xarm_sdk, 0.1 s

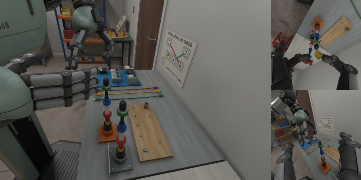R 368 -189 372, 30 95 -7, 95 -30 -12, 126, tips 0 -75 145, 23 74 147, 0 74 147, -23 74 147. L 393 -35 336, 28 -24 -93, 62 79 -2, 28, tips 0 24 129, 23 -88 140, 0 -22 131, -23 -89 139. Base. Camera 531 -424 503, -3 83 -56, 99 9 9
right.set_servo_cartesian([368.2, -189.2, 372.4, -119.6, -82.0, 12.1])
right.set_gripper_position(850)
right.move_thumb(0.0, -75.3, 145.1)
right.move_index(23.0, 73.6, 146.7)
right.move_middle(0.0, 73.6, 146.7)
right.move_ring(-23.0, 73.6, 146.7)
left.set_servo_cartesian([392.7, -35.4, 336.4, -178.9, 21.9, 142.3])
left.set_gripper_position(189)
left.move_thumb(0.0, 24.1, 129.3)
left.move_index(23.0, -87.6, 140.0)
left.move_middle(0.0, -21.7, 131.0)
left.move_ring(-23.0, -88.7, 139.5)
base.move(0.0, 0.0, 0.0)

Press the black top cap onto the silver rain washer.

right.set_servo_cartesian([367.8, -189.2, 372.5, -120.7, -81.9, 13.1])
left.set_servo_cartesian([376.1, -22.7, 370.0, -179.0, 21.6, 142.3])
left.set_gripper_position(332)
left.move_thumb(0.0, 36.1, 131.3)
left.move_index(23.0, -99.6, 131.0)
left.move_middle(0.0, -33.7, 132.0)
left.move_ring(-23.0, -100.7, 130.5)
